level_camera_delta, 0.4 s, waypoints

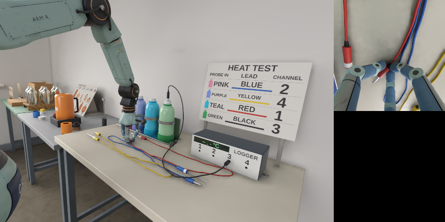R -171 329 825, 0 100 7, -87 4 -50, 9, tips 0 -16 148, 7 6 147, -8 8 147. Base. Camera 345, 1 20 98, 100 -6 0

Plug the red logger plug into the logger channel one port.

R500494500500499500491t500513493i500494497m503492497 B500500500
